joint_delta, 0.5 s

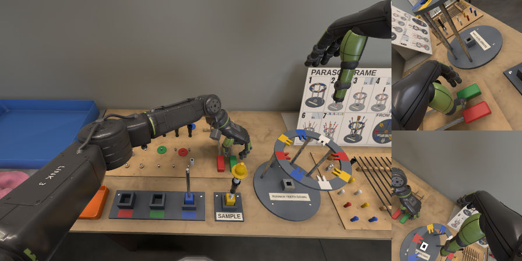R joints 108 63 -69 120 -96 98 -125, 423 -255 411, 0 0 -100, 100 0 0, 96, tips 15 -12 123, 21 106 124, 4 106 125, -13 107 122, -28 104 102. L joints 70 -3 -88 50 106 -57 -47, 479 -142 56, -16 0 -99, 1 100 0, 32, tips 15 -24 124, 23 -70 126, 6 -70 125, -10 -40 66, -21 -39 59. Torso joints 419. Base. Head 0 49. Camera 102 -4 619, 66 0 -75, 0 -100 0

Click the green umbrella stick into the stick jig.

L489484504466505490480501t500500500i500500500l500500499 B500500500
